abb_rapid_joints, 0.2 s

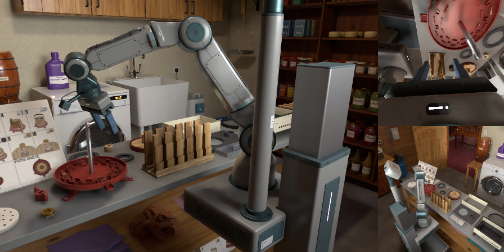R joints -45 28 18 84 -24 89 -35, 373 375 976, 9 -40 -91, 98 22 0, 60. Torso joints 402. Base. Camera -539 772 1265, 74 -61 -28, -63 -78 1
MoveAbsJ [-45.0,28.4,18.3,83.9,-23.6,88.5,-35.1], vmax, fine, tool0;
g_MoveTo 60.0;
Set_torso [402.1];
Set_base [0.0,0.0,0.0];

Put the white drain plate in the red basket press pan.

MoveAbsJ [-50.9,34.9,20.5,78.9,-33.6,88.0,-43.9], vmax, fine, tool0;
